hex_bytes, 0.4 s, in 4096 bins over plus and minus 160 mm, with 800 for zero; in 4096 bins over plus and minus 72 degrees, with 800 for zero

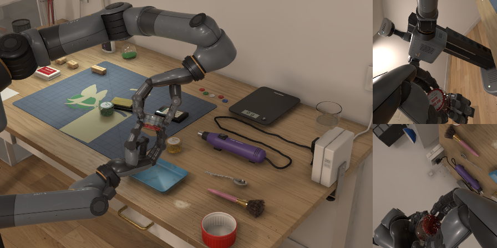R -111 687 1069, 35 -82 45, 73 54 42, 42, tips 12 17 124, 26 75 125, 6 74 125, -14 43 56. L -100 659 1085, -30 85 -44, 95 26 -15, 47, tips 18 -15 124, 26 -78 125, 6 -79 125, -15 -72 121. Camera 1710, -2 53 85, 100 3 0

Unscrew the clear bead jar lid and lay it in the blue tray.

800800800800800800B8F8008008008008008008008008008008008007F07F58048187FE68AAA8800800800800800800800800800800800800
